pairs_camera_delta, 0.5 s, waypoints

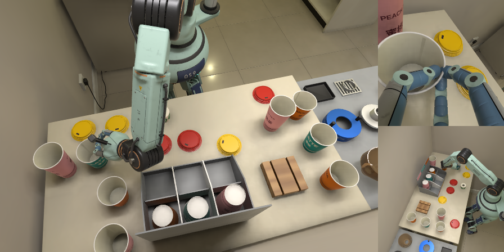R -298 55 807, -73 -9 68, 56 -64 52, 0, tips 0 -9 146, 5 3 147, -7 4 146. Base. Camera 823, 0 -48 -88

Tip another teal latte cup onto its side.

position x=-6 y=-19 z=-15 rotation rx=-6.8 ry=-1.5 rz=-7.7 thumb thumb_x=+0 thumb_y=+10 thumb_z=-5 index index_x=-13 index_y=-8 index_z=-8 middle middle_x=+12 middle_y=-7 middle_z=-8 | base forward=+0 left=+0 turn_left=+0.0
